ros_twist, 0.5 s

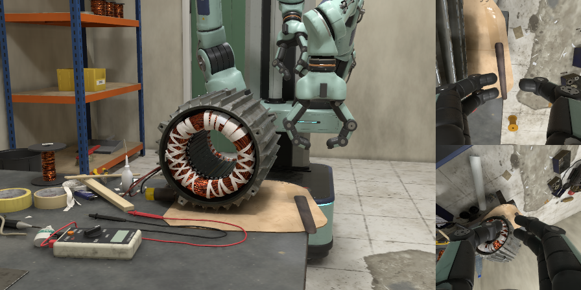R 370 89 306, 55 8 -83, 40 85 34, 22, tips 0 -23 177, 15 21 178, -15 21 178. L 776 174 154, 0 0 -100, -14 99 0, 37, tips 0 31 158, 15 -29 160, -15 -29 160. Camera 1899 170 390, -96 -20 -21, -21 98 0

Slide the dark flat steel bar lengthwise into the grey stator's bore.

right_twist: {linear: {x: -0.002, y: 0.000, z: -0.089}, angular: {x: 0.00, y: 0.00, z: 0.00}}
right_gripper: {position: 0.022}
right_thumb: {thumb_x: 0.000, thumb_y: 0.000, thumb_z: 0.000}
right_index: {index_x: 0.000, index_y: 0.000, index_z: 0.000}
right_middle: {middle_x: 0.000, middle_y: 0.000, middle_z: 0.000}
left_twist: {linear: {x: 0.000, y: 0.001, z: -0.089}, angular: {x: 0.00, y: 0.00, z: 0.00}}
left_gripper: {position: 0.038}
left_thumb: {thumb_x: 0.000, thumb_y: 0.000, thumb_z: 0.000}
left_index: {index_x: 0.000, index_y: 0.000, index_z: 0.000}
left_middle: {middle_x: 0.000, middle_y: 0.000, middle_z: 0.000}
